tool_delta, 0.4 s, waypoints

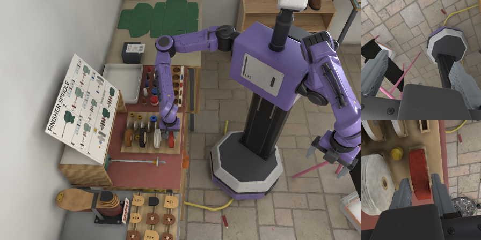R -92 1268 795, 0 100 0, 100 0 -6, 32. L 420 854 422, 0 100 0, -73 0 69, 94. Camera 1347, -3 82 57, 100 4 0

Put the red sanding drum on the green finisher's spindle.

R500500495500500500477 L500500500500500500500
